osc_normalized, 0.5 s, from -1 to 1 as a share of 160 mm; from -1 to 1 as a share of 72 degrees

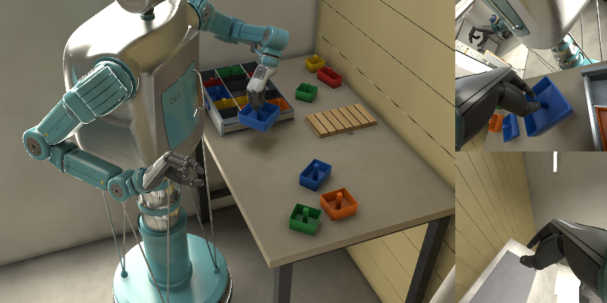R 307 -268 291, 99 1 -11, 11 0 99, 11, tips 15 28 125, 15 65 126, 6 43 74. L 269 245 158, 7 4 -100, 18 98 5, 2, tips 15 -34 124, 17 -57 126, 6 -45 63. Base. Camera 755 -1087 1107, -32 71 -62, 92 39 -3

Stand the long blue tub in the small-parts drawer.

[0.000, 0.000, 0.000, 0.000, 0.000, 0.000, 0.76, 0.000, 0.000, 0.000, 0.000, 0.000, 0.000, 0.000, 0.000, 0.000, -0.302, 0.621, 0.001, 0.015, -0.020, 0.261, 1.00, 0.000, 0.000, 0.000, 0.000, 0.000, 0.000, 0.000, 0.000, 0.000, 0.000, 0.000, 0.000]
